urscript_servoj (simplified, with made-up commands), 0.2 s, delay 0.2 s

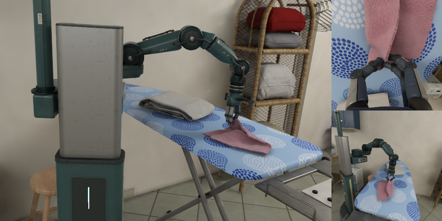R joints 57 33 62 63 -5 57 139, 120 -539 958, -8 4 -100, -70 71 8, 2, tips 0 -16 120, 10 4 120, -10 -2 120. Torso joints 789. Camera -1167 -163 1385, 95 -8 -29, -6 -100 6
servoj([0.9989, 0.5675, 1.0807, 1.1027, -0.0920, 1.0008, 2.4219])
rq_move(250)
set_thumb([0.000, -0.016, 0.120])
set_index([0.010, 0.004, 0.120])
set_middle([-0.010, -0.002, 0.120])
set_torso([0.789])

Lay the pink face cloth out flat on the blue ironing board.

servoj([1.0214, 0.3624, 1.2877, 0.7820, -0.3232, 1.0992, 2.6909])
rq_move(255)
set_thumb([0.000, 0.010, 0.105])
set_index([0.010, -0.014, 0.110])
set_middle([-0.010, -0.020, 0.109])
